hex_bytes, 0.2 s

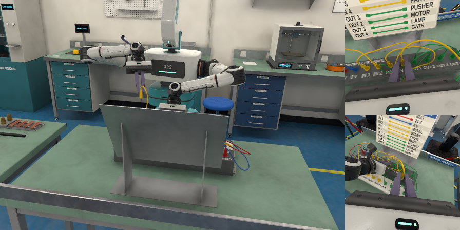R -144 434 1301, 13 66 -74, -98 0 -18, 12. L -5 602 1142, -13 67 -73, -99 0 17, 12. Base. Camera 725, 1 39 92, 100 -3 0

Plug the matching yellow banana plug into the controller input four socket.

800800800800800800FFF8417DC843800800800FFB800800800
